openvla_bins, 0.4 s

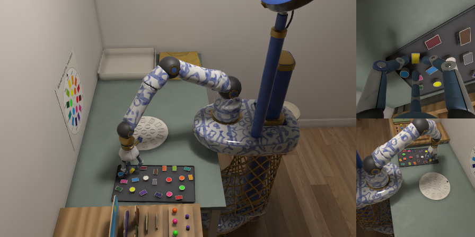R -226 236 1557, 0 74 67, 49 58 -65, 33, tips 0 -25 147, 21 12 147, -21 12 147. Base. Camera 1262, 0 -74 -67

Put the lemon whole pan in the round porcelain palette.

128 137 135 128 131 130 61 128 128 128 128 128 128 128 128 128 128 128 128
